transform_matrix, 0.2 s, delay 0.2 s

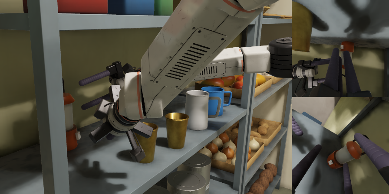R 857 -248 145, 57 78 -26, 17 20 97, 100. L 766 -164 92, 63 -50 -60, 39 86 -32, 16. Camera 428 456 374, 33 -91 -26, -94 -35 1
right matrix: -0.806 0.167 0.568 0.857 0.591 0.198 0.782 -0.248 0.018 0.966 -0.259 0.145; gripper: 0.100
left matrix: -0.675 0.392 0.626 0.766 0.035 0.864 -0.503 -0.164 -0.737 -0.317 -0.597 0.092; gripper: 0.016

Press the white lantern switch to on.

right matrix: -0.783 0.124 0.610 0.889 0.622 0.171 0.764 -0.265 -0.010 0.977 -0.211 0.136
left matrix: -0.592 0.548 0.592 0.786 0.252 0.823 -0.510 -0.191 -0.766 -0.153 -0.625 0.082; gripper: 0.000
